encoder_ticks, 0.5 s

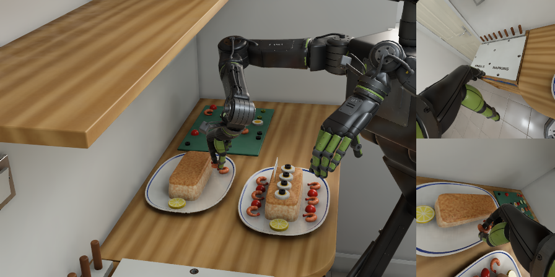R joints 89 52 -105 114 67 -110 154, 410 -318 90, -1 -1 -100, -3 -100 1, 3, tips 16 33 124, 16 58 126, 7 44 69, -10 41 61, -22 40 56. L joints 97 51 -66 125 74 -100 68, 431 178 317, 0 0 -100, -100 0 0, 96, tips 15 12 123, 21 -106 124, 4 -106 125, -13 -107 122, -28 -104 102. Torso joints 431. Base. Camera 1171 915 858, -46 -78 -43, -85 52 -4
3055,2636,859,3343,2811,795,3797,3,16,33,124,16,58,126,7,44,69,-10,41,61,-22,40,56,3149,2632,1293,3467,2894,914,2825,96,15,12,123,21,-106,124,4,-106,125,-13,-107,122,-28,-104,102,431,0,0,2048

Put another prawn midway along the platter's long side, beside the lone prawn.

2994,2622,840,3310,2762,841,3816,0,16,38,123,17,53,124,7,44,69,-10,41,61,-21,40,55,3149,2632,1293,3467,2894,915,2824,96,15,12,123,21,-106,124,4,-106,125,-13,-107,122,-28,-104,102,431,0,0,2048
